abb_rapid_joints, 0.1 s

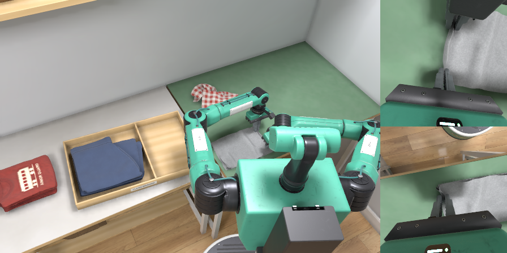R joints 75 36 -91 115 -114 80 56, 518 -98 796, 17 7 -98, -41 91 0, 9. L joints 77 7 -87 69 88 -87 -95, 623 -53 796, -16 -7 -98, -41 91 0, 3. Torso joints 558. Base. Camera -506 367 2166, 64 -4 -76, -4 -100 3
T_ROB_R: MoveAbsJ [75.1,36.4,-91.0,115.2,-114.1,80.4,56.2], vmax, fine, tool0;
T_ROB_R: g_MoveTo 8.9;
T_ROB_L: MoveAbsJ [77.2,7.1,-87.2,68.6,87.8,-87.0,-95.0], vmax, fine, tool0;
T_ROB_L: g_MoveTo 3.2;
Set_torso [557.5];
Set_base [0.0,0.0,0.0];

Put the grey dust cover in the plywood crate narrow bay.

T_ROB_R: MoveAbsJ [74.9,36.2,-91.1,115.1,-114.0,80.2,56.2], vmax, fine, tool0;
T_ROB_R: g_MoveTo 8.7;
T_ROB_L: MoveAbsJ [77.1,7.2,-87.3,68.7,87.7,-86.9,-95.1], vmax, fine, tool0;
T_ROB_L: g_MoveTo 2.9;
Set_base [0.0,0.1,0.0];
